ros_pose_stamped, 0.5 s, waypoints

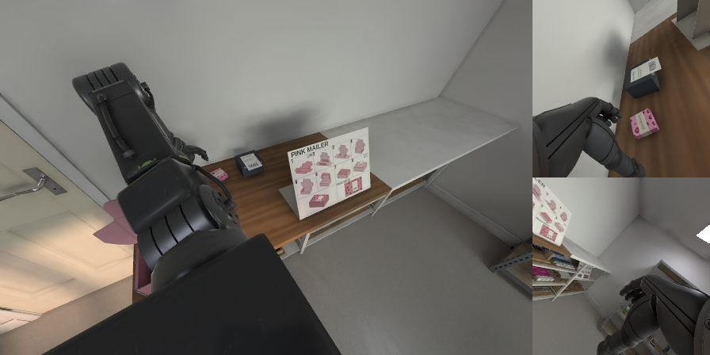R 355 -310 1012, 55 15 -82, 79 22 57, 73, tips 13 -4 105, 18 82 105, 3 82 105, -10 83 102, -23 80 90. L 141 735 1009, 0 0 -100, -88 -48 0, 74, tips 13 4 104, 18 -82 105, 3 -83 106, -10 -83 103, -24 -83 89. Base. Head 59 46. Camera 90 71 1539, 36 60 -72, 86 -52 0
right_pose: {position: {x: 0.3553, y: -0.3098, z: 1.0115}, orientation: {x: 0.579, y: 0.758, z: 0.239, w: 0.183}}
right_gripper: {position: 0.0734}
right_thumb: {thumb_x: 0.0128, thumb_y: -0.0039, thumb_z: 0.1046}
right_index: {index_x: 0.0180, index_y: 0.0821, index_z: 0.1053}
right_middle: {middle_x: 0.0034, middle_y: 0.0822, middle_z: 0.1055}
right_ring: {ring_x: -0.0102, ring_y: 0.0828, ring_z: 0.1023}
right_little: {little_x: -0.0230, little_y: 0.0800, little_z: 0.0897}
left_pose: {position: {x: 0.1406, y: 0.7354, z: 1.0085}, orientation: {x: -0.860, y: 0.510, z: -0.001, w: 0.002}}
left_gripper: {position: 0.0742}
left_thumb: {thumb_x: 0.0125, thumb_y: 0.0041, thumb_z: 0.1045}
left_index: {index_x: 0.0177, index_y: -0.0823, index_z: 0.1052}
left_middle: {middle_x: 0.0030, middle_y: -0.0830, middle_z: 0.1056}
left_ring: {ring_x: -0.0100, ring_y: -0.0832, ring_z: 0.1026}
left_little: {little_x: -0.0236, little_y: -0.0826, little_z: 0.0887}
base: {forward: 0.0000, left: 0.0000, turn_left: 0.000}
head: {pan: 1.029, tilt: 0.802}

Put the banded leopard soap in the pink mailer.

right_pose: {position: {x: 0.3561, y: -0.3094, z: 1.0113}, orientation: {x: 0.579, y: 0.758, z: 0.238, w: 0.183}}
right_gripper: {position: 0.0733}
right_thumb: {thumb_x: 0.0129, thumb_y: -0.0042, thumb_z: 0.1045}
right_index: {index_x: 0.0181, index_y: 0.0827, index_z: 0.1053}
right_middle: {middle_x: 0.0034, middle_y: 0.0828, middle_z: 0.1054}
right_ring: {ring_x: -0.0106, ring_y: 0.0832, ring_z: 0.1023}
right_little: {little_x: -0.0237, little_y: 0.0826, little_z: 0.0885}
left_pose: {position: {x: 0.1988, y: 0.7210, z: 0.9603}, orientation: {x: -0.816, y: 0.570, z: 0.073, w: 0.058}}
left_gripper: {position: 0.0741}
left_thumb: {thumb_x: 0.0126, thumb_y: 0.0043, thumb_z: 0.1044}
left_index: {index_x: 0.0177, index_y: -0.0831, index_z: 0.1051}
left_middle: {middle_x: 0.0030, middle_y: -0.0835, middle_z: 0.1056}
left_ring: {ring_x: -0.0100, ring_y: -0.0836, ring_z: 0.1026}
left_little: {little_x: -0.0237, little_y: -0.0821, little_z: 0.0893}
base: {forward: 0.0001, left: 0.0000, turn_left: 0.000}
head: {pan: 1.027, tilt: 0.802}
